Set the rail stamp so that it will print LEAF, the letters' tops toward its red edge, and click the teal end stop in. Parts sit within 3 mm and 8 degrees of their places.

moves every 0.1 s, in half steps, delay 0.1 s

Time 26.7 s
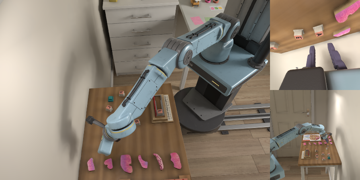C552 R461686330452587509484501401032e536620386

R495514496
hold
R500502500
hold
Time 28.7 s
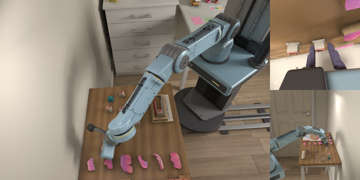C552 R459697329450586504493500400027e534625386

hold
hold
hold
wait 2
R501486503
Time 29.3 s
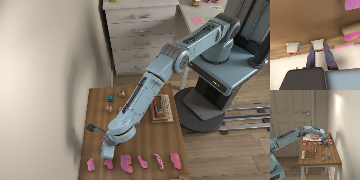C552 R459697329450586504493500400021e534625386

R506466506500504500500
R519444517500512500500
R536436530500522500500
R555452549500534500500
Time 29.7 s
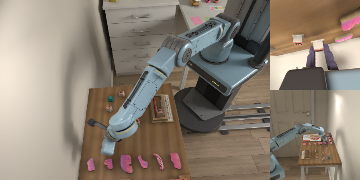C552 R462689332450586506487500401021e536618387

R570474565503546499500
R583490576503554499500
R595496585502560501500
R599500591502562501500e536436511
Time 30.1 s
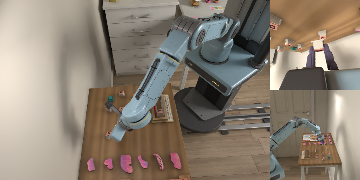C552 R478683347455586523453500412021e544599388

R596502587501562498500e531446515
R599502586501562498500e531450513
R599500584503562499500
R598500584503562499500
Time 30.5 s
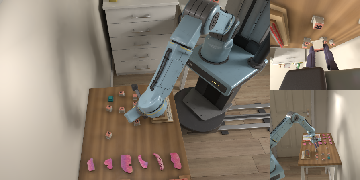C552 R499684366471587540419499442021e551586391

R596500581502560501500
R588500574502554501500
R572500560501544498500
R554502545501534498500
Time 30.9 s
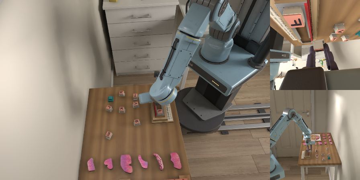C552 R518684383489586549402499480021e557577396

R536504530500524500500
R519508513500512500500
R507512505
R502512501
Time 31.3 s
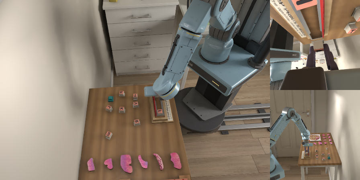C552 R525685389497587550400499495021e558574398

R500508500
hold
hold
hold
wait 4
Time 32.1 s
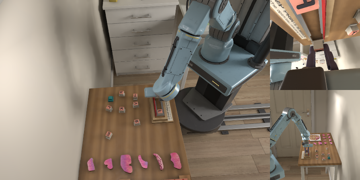C552 R525686389497587550400500494021e557575397

R501502498
R501506498
R501510498501502498500
R501510498
R500510500500500500500
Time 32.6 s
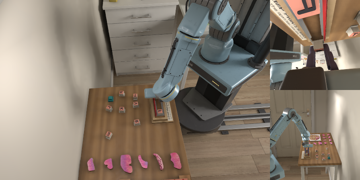C552 R525688389498586550400500495021e557576397

R500512500
R500512500
R500510500
R500506500
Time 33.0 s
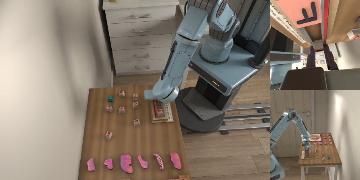C552 R525690388497586550400500495021e556577396

R500504500
hold
hold
R501500492
R500500481
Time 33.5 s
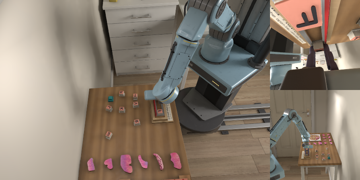C552 R525691388497586550400500495021e556578395

R502500465
R502500454
R502500448
R502502448
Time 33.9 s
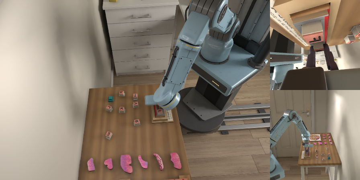C552 R525691380497586550400500495021e556580392

R501502460
R501502475
R500502487
R501502492
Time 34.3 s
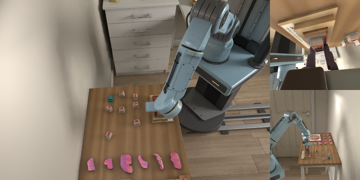C552 R526691372497586550400500495021e557583389

hold
hold
R500500500
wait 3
R500500500500500500511
hold
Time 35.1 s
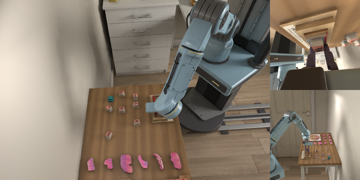C552 R526691372497586550400500495021e557584388

hold
hold
hold
hold
R503488499
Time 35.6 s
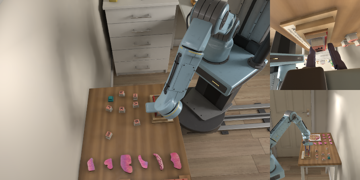C552 R526691372497586550400500495032e557584388

R503474499498502499500
R496468494496508501500
R481470489492518499500
R465484479485534501500
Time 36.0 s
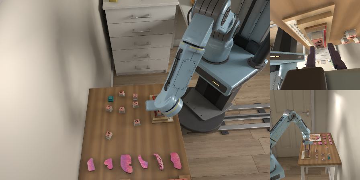C552 R526686371499587549400500498032e558581390

R448496469477552505500
R427504455471572509500
R413504448467584514500
R401504443467590522500
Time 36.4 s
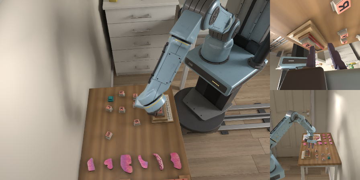C552 R515684364511594532407499536032e550584394

R394502441468596529500
R391502442475598536500
R390502446481596540500
R389502448489594543500
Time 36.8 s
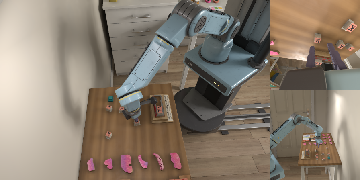C552 R492685352504600503452499588032e544591395

R393502453494592540500
R412504462500578536500
R430508471504560529500
R452518479505542521500
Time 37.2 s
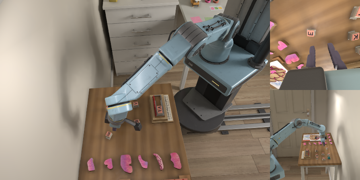C552 R471685342477597504516499599032e545606383

R472524488504526512500
R487520495
R494514498
R500506500499500502500
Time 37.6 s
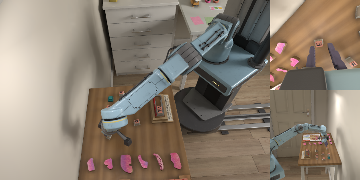C552 R463689339469594513538499593032e543621379

R500502500
R500500500
hold
hold
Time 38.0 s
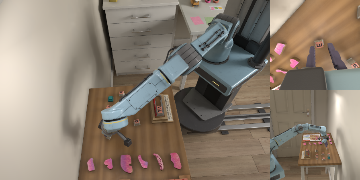C552 R463690339468594513538500593032e543621379

hold
R501510498
R499520497
R499530497
R498530499
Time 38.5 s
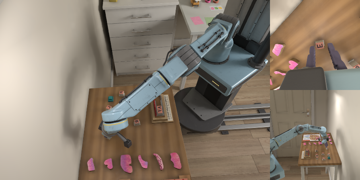C552 R463692338468594513538500593032e542623379

R500524500
R500514500
R501510503
hold
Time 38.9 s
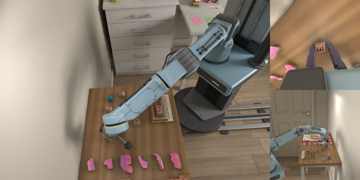C552 R463697338468594513538500593032e542626379

hold
hold
R500500500500500500468
hold
hold
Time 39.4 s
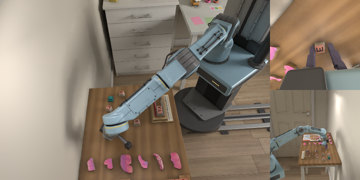C552 R463698338468594513538500593030e542626379

hold
hold
hold
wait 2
R500484500
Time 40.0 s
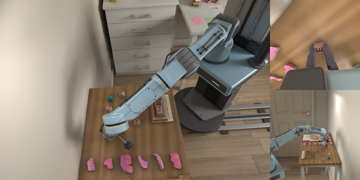C552 R463697338468594513538500593021e542626379

R502468501500498500500
R509452505500492500500
R517446512501484498500
R528462523500472500500
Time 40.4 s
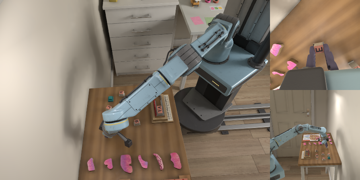C552 R464691339468594512535500594021e543620379

R537486528500464500500
R545494533500458500500
R552496540500450500500
R557498544501446498500
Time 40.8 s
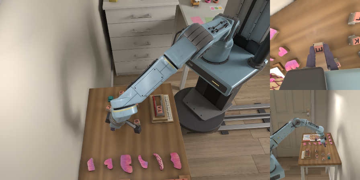C552 R471686345466594503510500600021e549601382

R562500547501442498500
R573500556500434500500
R584498562498424499500
R588498563499420497500
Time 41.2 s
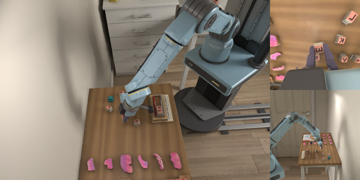C552 R485686356468594488465500594021e550582396

R587500565501420498500
R587500565501422498500
R585500564499422497500
R583498564499424497500
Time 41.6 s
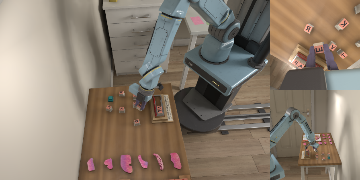C552 R504686370480594473418499557021e544571419

R578500562498428499500
R565500551498440499500
R548502538499456497500
R529502525501474496500
